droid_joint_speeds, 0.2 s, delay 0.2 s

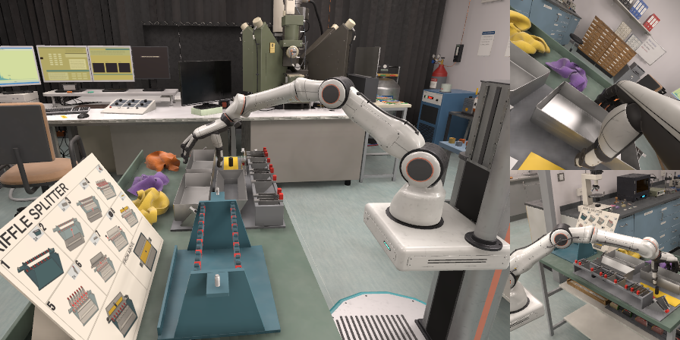R joints 38 51 56 30 50 -78, 787 -412 56, 16 -1 -99, 99 4 16, 122, tips 21 -6 177, 30 138 178, 6 138 178, -18 139 173, -39 137 151. Torso joints 415. Base. Camera 610 928 509, -3 -94 -35, -100 3 1

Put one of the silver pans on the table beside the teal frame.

[0.00, 0.00, 0.00, 0.00, 0.00, 0.00, 0.10, 0.000, 0.000, 0.000, 0.000, 0.000, 0.000, 0.000, 0.000, 0.000, 0.000, 0.000, 0.000, 0.000, 0.000, 0.000, 0.000, 0.000, 0.000, 0.00]
